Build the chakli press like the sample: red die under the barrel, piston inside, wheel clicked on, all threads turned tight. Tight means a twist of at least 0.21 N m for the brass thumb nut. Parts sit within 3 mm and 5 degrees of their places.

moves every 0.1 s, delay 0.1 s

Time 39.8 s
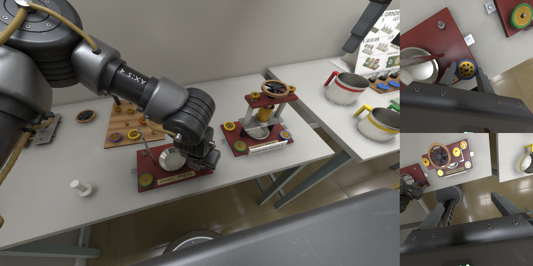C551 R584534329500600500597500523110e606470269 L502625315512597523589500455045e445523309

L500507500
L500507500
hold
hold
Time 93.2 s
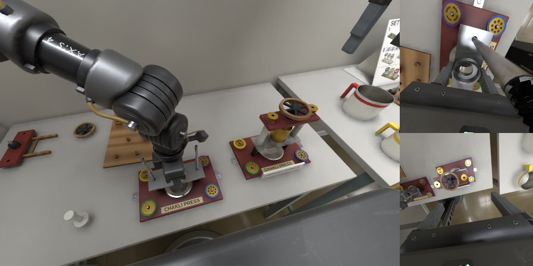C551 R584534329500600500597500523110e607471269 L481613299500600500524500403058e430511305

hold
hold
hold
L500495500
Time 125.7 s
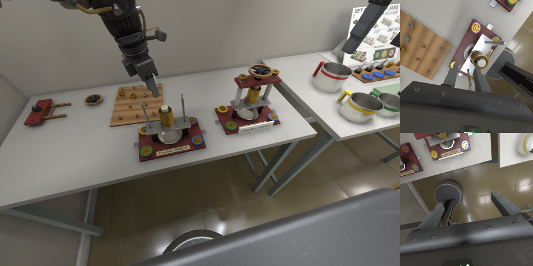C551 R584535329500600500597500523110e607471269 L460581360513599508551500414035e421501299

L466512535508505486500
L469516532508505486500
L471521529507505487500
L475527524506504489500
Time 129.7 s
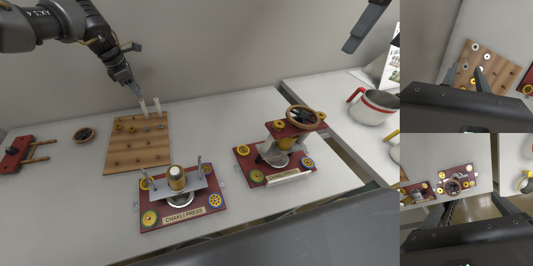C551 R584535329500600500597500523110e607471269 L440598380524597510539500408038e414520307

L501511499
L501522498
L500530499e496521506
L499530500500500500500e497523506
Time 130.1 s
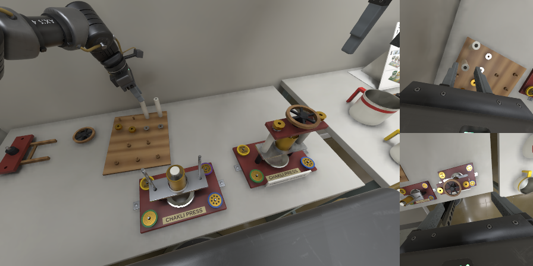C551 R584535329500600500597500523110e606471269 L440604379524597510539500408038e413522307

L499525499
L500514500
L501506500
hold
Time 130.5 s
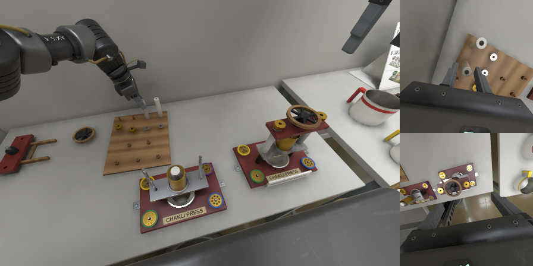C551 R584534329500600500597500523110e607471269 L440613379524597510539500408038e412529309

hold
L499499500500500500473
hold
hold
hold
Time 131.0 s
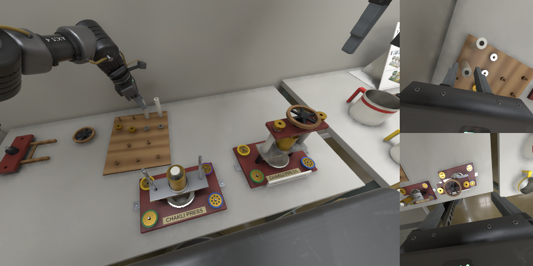C551 R584534329500600500597500523110e607471269 L440613379524597510539500408031e412530309

hold
hold
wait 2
L500492500
L500484499
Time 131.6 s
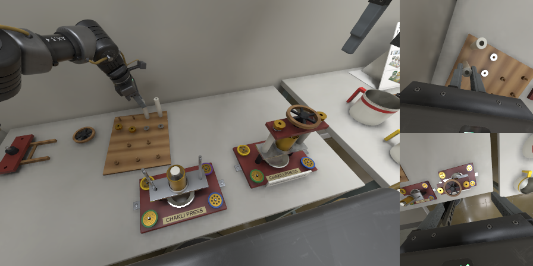C551 R584534329500600500597500523110e607471269 L440613379524597510539500408018e412530309

L501474499
L501468497500502500500
L503459490499505500500
L506454481499508500500
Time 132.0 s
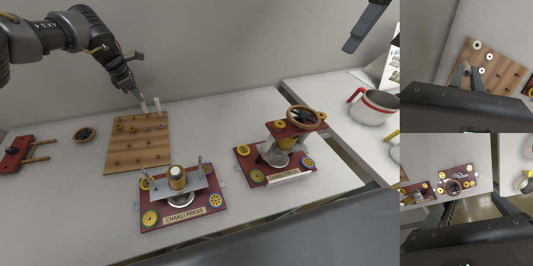C551 R584534329500600500597500523110e607471269 L440603379524597510538500408018e413523307

L509454471500510500500
L512459464500512500500
L513464459499512500500
L514467456499513500500
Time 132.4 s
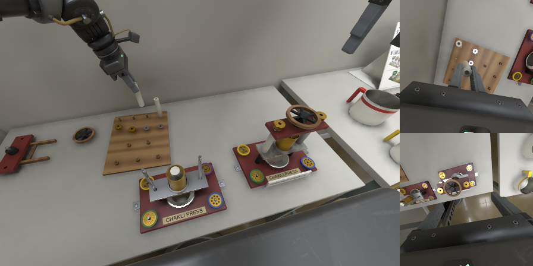C551 R584535329500600500597500523110e607471269 L444584368525597507525501403018e408508300

L514471455499514500500
L515474453499515499500
L515477451499514499500
L516478450500514500500
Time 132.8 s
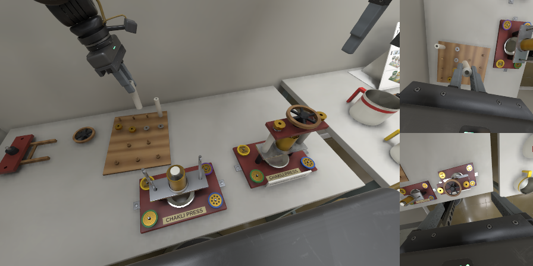C551 R584535329500600500597500523110e607471269 L450571349525597501505500400018e402495289

L516480450499514500500
L517481449499515500500
L517483448499515500500
L516485448499514499500
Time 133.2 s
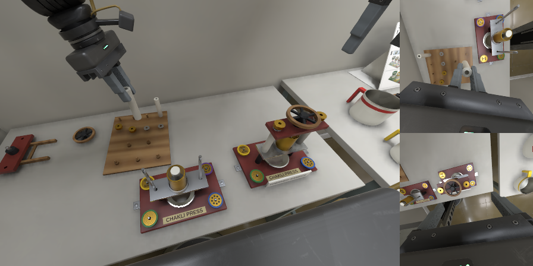C551 R584534329500600500597500523110e607471269 L456563327525597496484500401018e396487279

L516488447499513499500
L516490447499512500500e493490483
L517493449499510500500e495491485
L517497451499509500500e496495489
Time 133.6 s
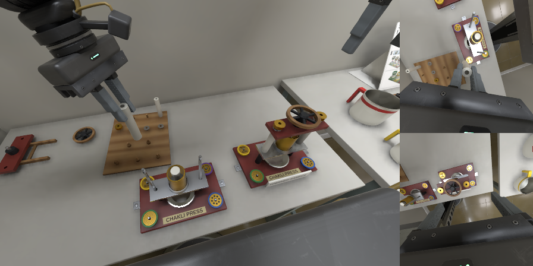C551 R584534329500600500597500523110e607471269 L463557305524597492465500406018e393483271

L512503463499507499500e496499495
L507507477499505499500e497502501
L503506489
L501503498
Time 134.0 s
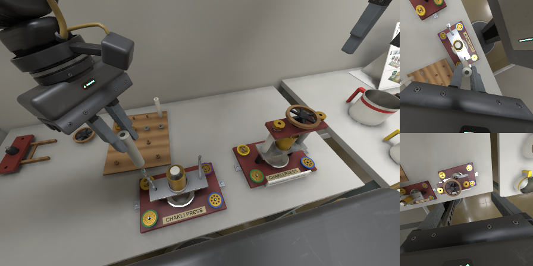C551 R584535329500600500597500523110e607471269 L468558288523597489456500410018e391482268

hold
hold
L500504499
L500508500
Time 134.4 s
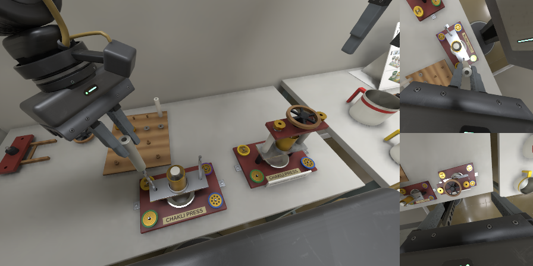C551 R584535329500600500597500523110e607471269 L468559288523597488455500411018e391482269

L500509500
L500508500
hold
L500501500
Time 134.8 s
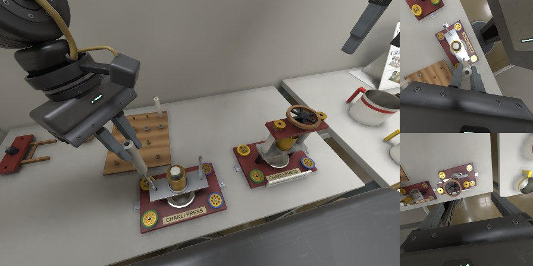C551 R584535329500600500597500523110e607471269 L468562288523597488455500411018e391484271

hold
hold
L500510500
L500521500
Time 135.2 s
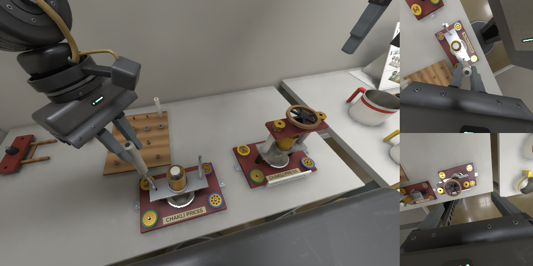C551 R584535329500600500597500523110e607471269 L468563288523597488455500411018e391484271

L500530500
L499542500e504516521
L499547501
L499538501
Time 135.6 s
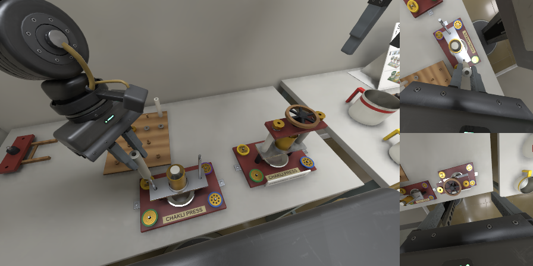C551 R584535329500600500597500523110e607471270 L468573288524597489455501410018e391489278

L499534499
L499531499
L499522500
L499514500
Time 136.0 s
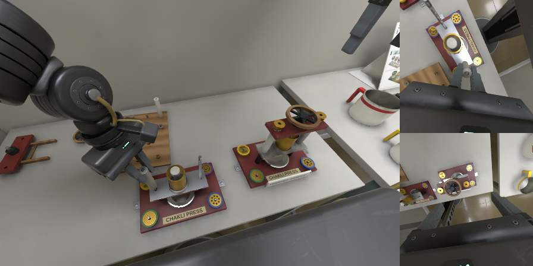C551 R584535329500600500597500523110e607471269 L468589288523597489455500411018e394497286

L500507500500500500490
hold
hold
hold
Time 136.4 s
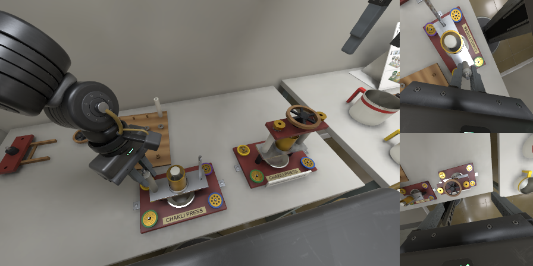C551 R584535329500600500597500523110e607471269 L468593288523597488455500411018e394500289

hold
hold
L500499500500500500514
hold
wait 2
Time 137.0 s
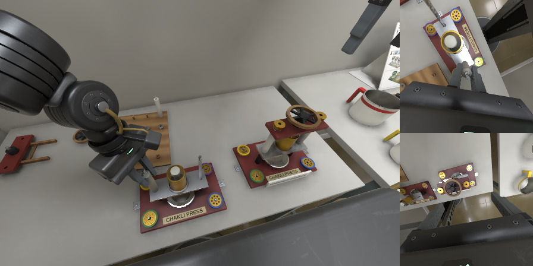C551 R584535329500600500597500523110e607471269 L468593288523597488455500411028e394499289

L500496499e501493495
L500487499e500488490
L499473500
L499458501
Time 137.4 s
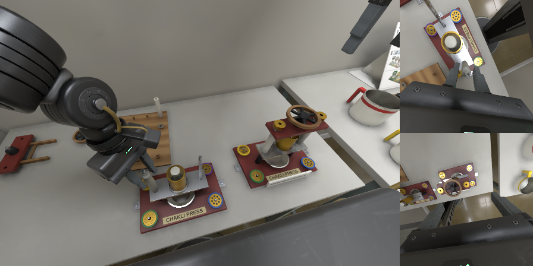C551 R584535329500600500597500523110e607471269 L468590288523597488455500411032e394497286

L498457513500497500500
L495468533500493501500
L493483550500489500506e504497499
L492494558500487500500e508502507
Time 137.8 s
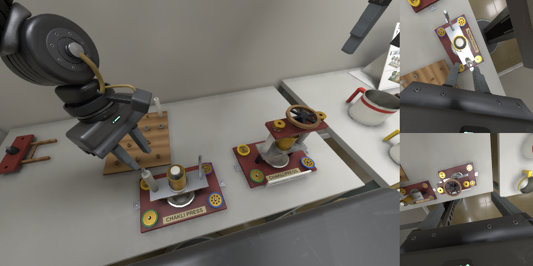C551 R584534329500600500597500523110e607471270 L467574294523597490460500409032e392490279

L492501558500486500500e510506513
L492505557500486500500
L491507558501484500500
L491510558501483501500
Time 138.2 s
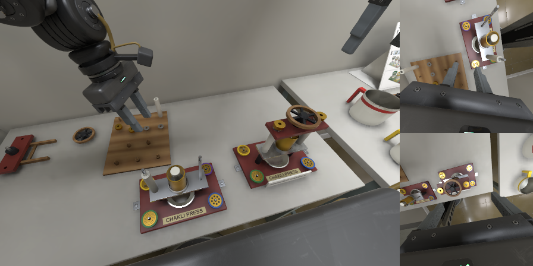C551 R584535329500600500597500523110e607471269 L465572315525597493476499403038e396492283

L491512558501483501500
L491513558501483501500
L492515557501484500500
L492517556501484500500
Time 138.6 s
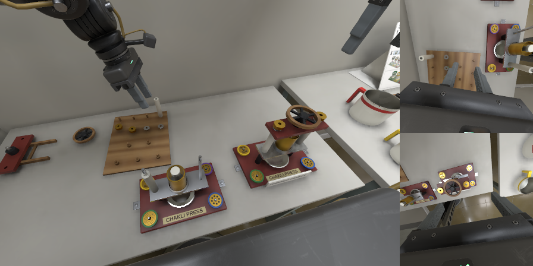C551 R584535329500600500597500523110e607471269 L461577343526597500503499400038e403498292

L491520555501484500500
L492523555500485501500
L493527551501487501500
L494531545501488501500
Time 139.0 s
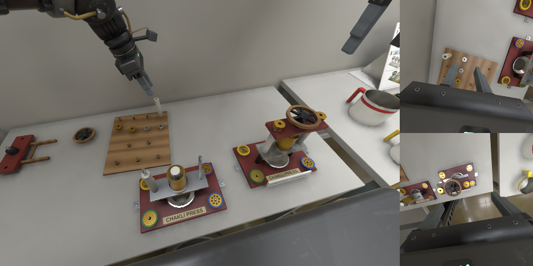C551 R584535329500600500597500523110e607471269 L457585367525597506526499403038e416509302

L494531534501490500500
L497526519501494500500
L498517507
L499507502
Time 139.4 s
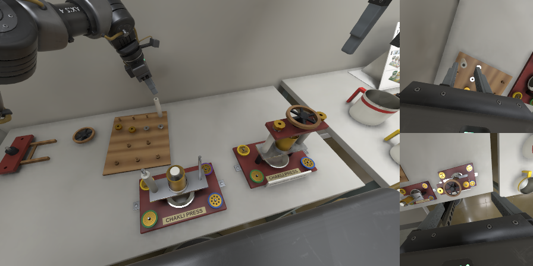C551 R584535329500600500597500523110e607471269 L455596381524597509539499408038e426522309

hold
L501501500
hold
L500501500500499500500
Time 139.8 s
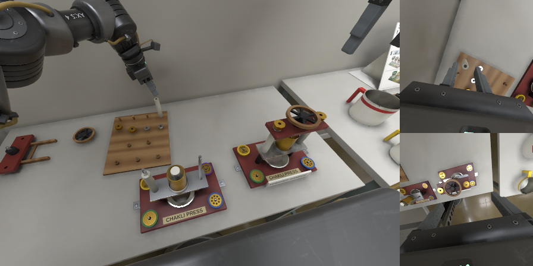C551 R584535329500600500597500523110e607471269 L455598382524597510539500408038e427523310

L500502500
L500510499
L500520499
L500528499
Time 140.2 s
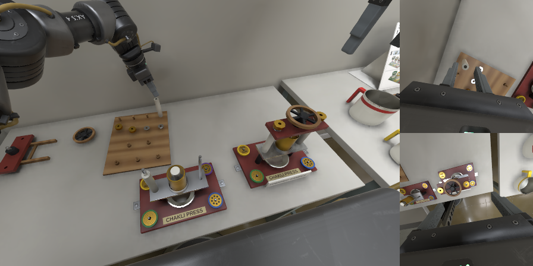C551 R584535329500600500597500523110e607471269 L455600382524597510540500408038e426524310

L499530500
L499523500
L500515499
L500506499
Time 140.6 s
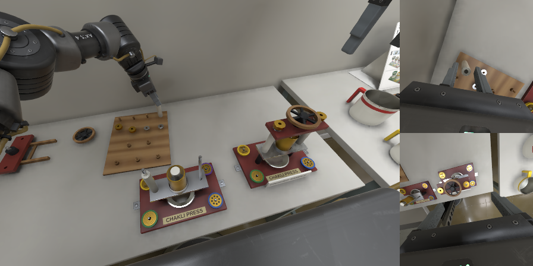C551 R584535329500600500597500523110e607471269 L455612382524597510540500408038e425531311

hold
hold
L500500500500500500473
hold
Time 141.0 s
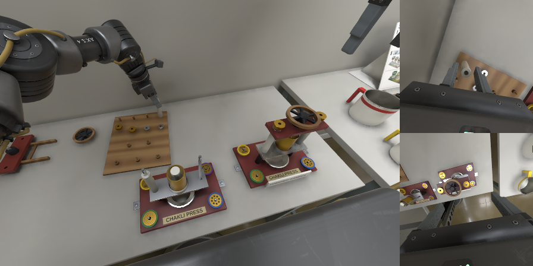C551 R584535329500600500597500523110e607471269 L455613382524597510540500408038e424532312

hold
hold
hold
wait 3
L500492500
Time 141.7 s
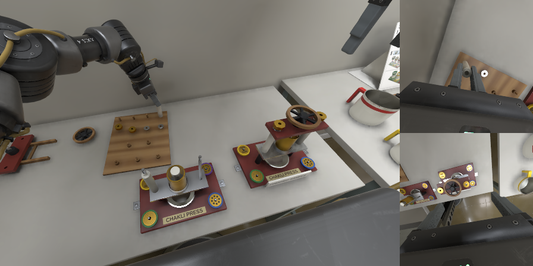C551 R584535329500600500597500523110e607471269 L455613382524597510540500408018e424532312

L500482500
L500473499500499500500
L501466497500498500500
L505458490500496500500
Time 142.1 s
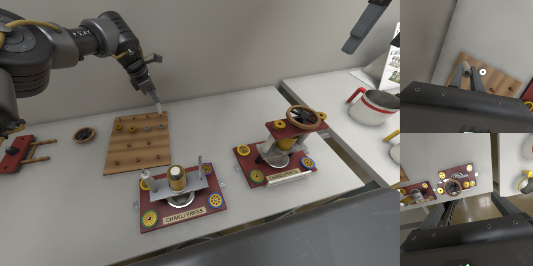C551 R584535329500600500597500523110e607471269 L455607382523597510540500409018e425528311

L510453482500494500500
L515455473500492500500
L517459466499491500500
L519463462499491500500
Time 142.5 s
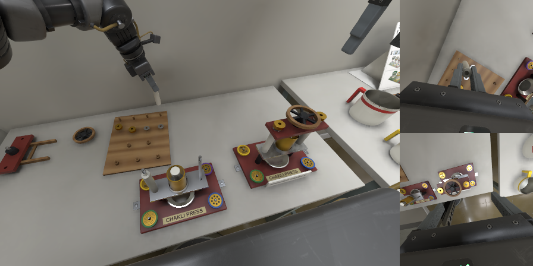C551 R584535329500600500597500523110e607471269 L459588375522597513548500412018e420514305

L521468460499490500500
L523472458500489500500
L524474457500489500500
L524476455499489500500
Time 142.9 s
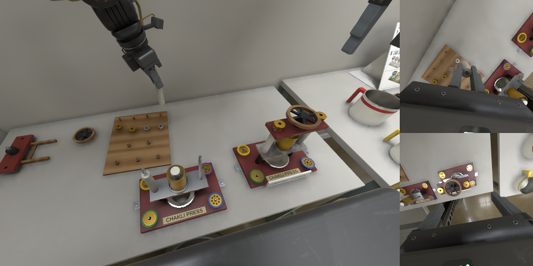C551 R584535329500600500597500523110e607471269 L468574358520597516561501421018e413502298

L524479454499489500500
L525481453499488499500e503481487
L525482453499488499500
L525484453499489500500
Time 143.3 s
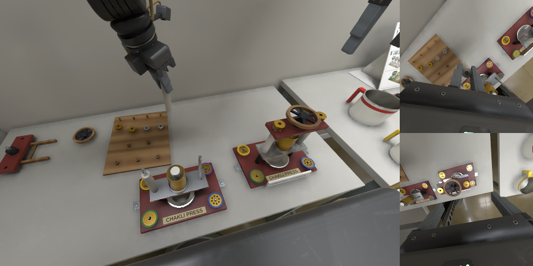C551 R584535329500600500597500523110e607471269 L478564338517597520574501432018e412494292

L526486452499490500500
L526489452499490500500e519482488
L526491451499491500500e522476481
L526494451499492500500e524477480
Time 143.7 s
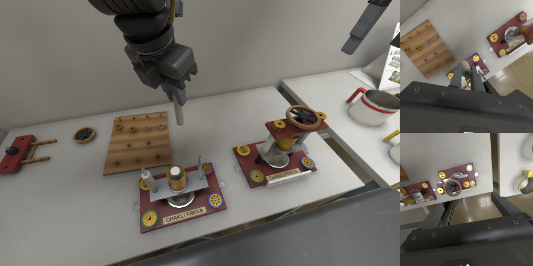C551 R584535329500600500597500523110e607471269 L488558317514596522583500445018e418486287

L525498453499493500500e525484486
L519504465499494500500
L512508480
L505507491499499499500
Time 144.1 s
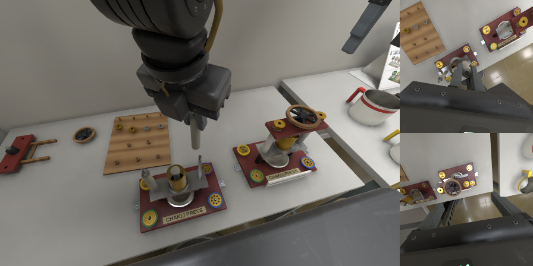C551 R584534329500600500597500523110e607471269 L498557299511596524589501454018e428479281

L501503497
hold
hold
L501505500
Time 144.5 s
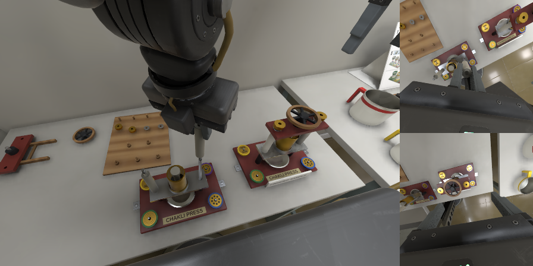C551 R584535329500600500597500523110e607471269 L499559296512597523589500455018e429479281

L501509501
L500509501
L499507500
L499504499
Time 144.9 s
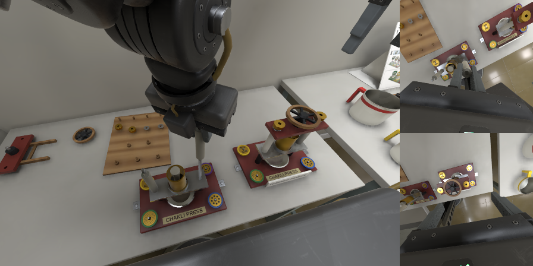C551 R584535329500600500597500523110e607471269 L499561296512597523589500455018e430480282

hold
hold
L500500500
L500502500
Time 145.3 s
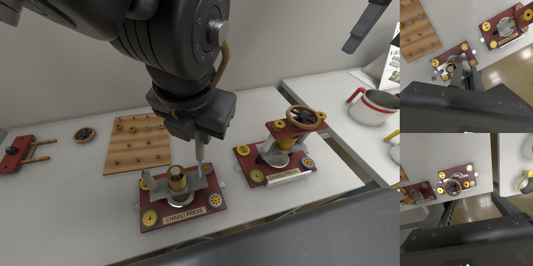C551 R584535329500600500597500523110e607471269 L499562296512597523589500455018e430481283

L500510500
L500520500
L500529500
L499542500499500501500
